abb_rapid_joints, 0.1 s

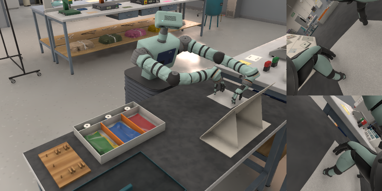R joints 92 17 -67 71 104 -65 -1, 520 161 16, 0 0 -100, 6 100 0, 60, tips 12 3 104, 18 76 105, 3 76 105. L joints 88 33 -52 32 138 -100 -51, 671 151 15, -1 -1 -100, 7 100 -1, 60, tips 13 -3 104, 18 -75 106, 3 -75 105. Torso joints 147. Base. Camera 1323 -1231 856, -66 56 -50, 65 76 0
T_ROB_R: MoveAbsJ [92.3,16.7,-67.3,71.0,104.3,-64.9,-0.6], vmax, fine, tool0;
T_ROB_R: g_MoveTo 60.0;
T_ROB_R: Set_thumb [12.2,2.9,104.1];
T_ROB_R: Set_index [17.6,75.5,105.1];
T_ROB_R: Set_middle [3.2,75.5,105.1];
T_ROB_L: MoveAbsJ [88.2,33.3,-52.1,31.9,137.9,-100.0,-51.3], vmax, fine, tool0;
T_ROB_L: g_MoveTo 59.8;
T_ROB_L: Set_thumb [12.7,-2.9,104.3];
T_ROB_L: Set_index [17.7,-75.4,105.7];
T_ROB_L: Set_middle [3.2,-75.2,105.0];
Set_torso [146.6];
Set_base [0.0,0.0,0.0];

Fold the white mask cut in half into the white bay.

T_ROB_R: MoveAbsJ [92.3,16.6,-67.3,70.8,104.4,-65.0,-0.7], vmax, fine, tool0;
T_ROB_R: Set_thumb [12.3,2.9,104.1];
T_ROB_R: Set_index [17.6,75.7,105.0];
T_ROB_R: Set_middle [3.3,75.2,105.1];
T_ROB_L: MoveAbsJ [88.1,33.4,-52.1,32.2,137.8,-99.9,-51.2], vmax, fine, tool0;
T_ROB_L: g_MoveTo 59.6;
T_ROB_L: Set_thumb [12.8,-3.2,104.3];
T_ROB_L: Set_index [17.6,-75.3,105.1];
T_ROB_L: Set_middle [3.2,-74.9,105.0];
